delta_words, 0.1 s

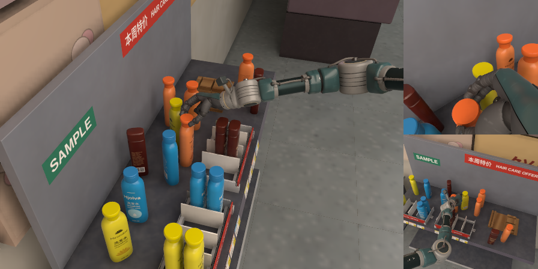R -37 769 970, -67 66 -34, -45 0 89, 38, tips 15 20 125, 24 73 126, 6 73 125, -10 40 66, -22 39 59. Base. Camera 975, 1 65 76, 100 -1 0

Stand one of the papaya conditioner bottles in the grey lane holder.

R right 0 close 17t501518496i499492498m500493498r500501498l501500498 B500500500
